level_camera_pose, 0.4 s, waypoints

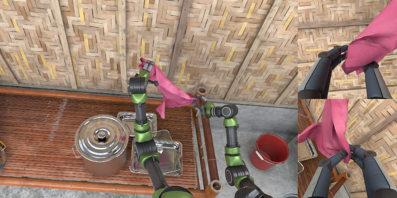R 369 1243 946, -54 20 82, 44 -76 47, 0, tips 0 -4 145, 12 4 146, -12 4 147. L 81 1015 985, 32 5 94, -16 99 0, 0, tips 0 7 145, 12 -5 147, -12 -4 147. Camera 1783, 6 80 60, 100 -7 0
R592811486446520582544424547000t500500500i500500500m500500500 L520754496532505594484599500000t500500500i500500500m500500500

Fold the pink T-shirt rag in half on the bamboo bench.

R601802488459523588525410535000t500530480i500479487m500474485 L516768497527514595484598490000t500470481i500525486m500523487
